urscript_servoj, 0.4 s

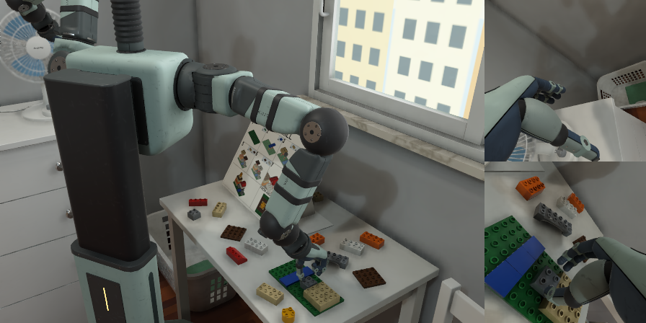R joints 90 108 -15 114 -58 24 -98, 76 -457 51, 0 -1 -100, 83 -56 0, 35, tips 13 15 104, 20 63 105, 5 63 105, -8 34 55. L joints 157 -2 -95 132 -73 -26 -45, 275 427 467, 0 0 -100, -100 0 0, 81, tips 13 10 103, 18 -89 104, 3 -90 105, -11 -90 102. Torso joints 798. Base. Camera -792 -671 792, 82 38 -43, 41 -91 -1
servoj([1.5632, 1.8888, -0.2650, 1.9940, -1.0072, 0.4124, -1.7125]) # right
rq_move(144) # right
set_thumb([0.013, 0.015, 0.104]) # right
set_index([0.020, 0.063, 0.105]) # right
set_middle([0.005, 0.063, 0.105]) # right
set_ring([-0.008, 0.034, 0.055]) # right
servoj([2.7442, -0.0407, -1.6616, 2.2995, -1.2759, -0.4578, -0.7813]) # left
rq_move(0) # left
set_thumb([0.013, 0.010, 0.103]) # left
set_index([0.018, -0.089, 0.104]) # left
set_middle([0.003, -0.090, 0.105]) # left
set_ring([-0.011, -0.090, 0.102]) # left
set_torso([0.798])
set_base([0.000, 0.000, 0.0000])

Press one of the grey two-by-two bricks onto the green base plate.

servoj([1.5624, 1.8875, -0.2646, 1.9941, -1.0067, 0.4131, -1.7114]) # right
rq_move(180) # right
set_thumb([0.013, 0.021, 0.104]) # right
set_index([0.020, 0.057, 0.105]) # right
set_middle([0.005, 0.057, 0.105]) # right
set_base([0.000, 0.000, 0.0001])
